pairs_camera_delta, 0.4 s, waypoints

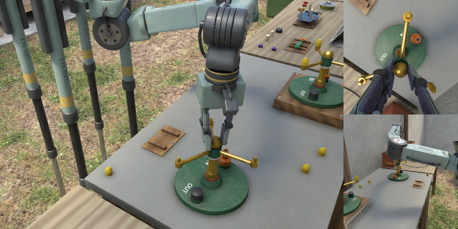R 94 49 720, 0 81 58, 99 -7 10, 25. Base. Camera 612, 0 -81 -58

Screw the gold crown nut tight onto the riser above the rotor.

position x=+0 y=+0 z=+0 rotation rx=+0.0 ry=+4.4 rz=+3.2 grip=-25 | base forward=+0 left=+0 turn_left=+0.0
